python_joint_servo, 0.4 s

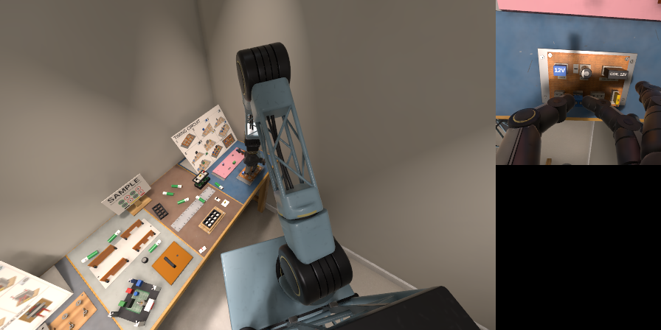R joints -6 45 -9 112 14 22 36, 665 -18 56, 2 -2 -100, 66 -75 3, 9, tips 0 -17 175, 30 96 176, 0 15 177, -30 94 177. Torso joints 599. Base. Camera 14 184 924, 62 -17 -77, -26 -97 0
arm.servo_j([-0.103, 0.788, -0.154, 1.963, 0.238, 0.388, 0.622])
arm.gripper.move(0.009)
arm.move_thumb(0.000, -0.017, 0.175)
arm.move_index(0.030, 0.096, 0.176)
arm.move_middle(0.000, 0.015, 0.177)
arm.move_ring(-0.030, 0.094, 0.177)
torso.move(0.599)
base.move(0.000, 0.000, 0.000)

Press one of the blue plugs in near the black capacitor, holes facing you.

arm.servo_j([-0.100, 0.800, -0.150, 1.962, 0.240, 0.375, 0.620])
arm.gripper.move(0.000)
arm.move_thumb(0.000, -0.004, 0.170)
arm.move_index(0.030, 0.095, 0.176)
arm.move_middle(0.000, -0.005, 0.168)
arm.move_ring(-0.030, 0.095, 0.176)
